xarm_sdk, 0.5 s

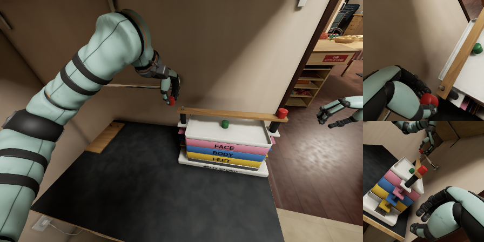R 623 -316 198, 6 34 -94, 21 91 35, 14, tips 13 26 105, 18 53 105, 3 53 105. L 574 149 276, 0 1 -100, -95 30 1, 17, tips 12 -24 104, 18 -53 106, 3 -54 105. Base. Head 14 24. Camera 234 21 486, 73 22 -64, 23 -97 -7
right.set_servo_cartesian([623.1, -316.4, 197.5, 159.7, -1.3, 167.3])
right.set_gripper_position(148)
right.move_thumb(13.1, 26.1, 104.5)
right.move_index(17.6, 52.6, 105.3)
right.move_middle(3.0, 52.8, 105.4)
left.set_servo_cartesian([574.1, 149.3, 276.1, 179.7, 0.2, -107.7])
left.set_gripper_position(182)
left.move_thumb(12.4, -23.6, 104.3)
left.move_index(18.1, -53.0, 105.7)
left.move_middle(3.1, -53.9, 105.3)
base.move(0.0, 0.0, 0.0)
head.move(13.9, 24.1)

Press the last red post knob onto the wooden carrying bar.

right.set_servo_cartesian([623.2, -316.5, 196.9, 159.8, -1.4, 167.3])
right.set_gripper_position(151)
right.move_thumb(13.1, 26.2, 104.5)
right.move_index(17.7, 52.6, 105.4)
right.move_middle(2.8, 53.3, 104.7)
left.set_servo_cartesian([592.5, 117.8, 269.7, 179.9, 0.4, -109.9])
left.set_gripper_position(29)
left.move_thumb(13.7, -35.5, 100.7)
left.move_index(17.5, -45.3, 103.5)
left.move_middle(3.4, -49.9, 104.0)
head.move(13.7, 24.2)
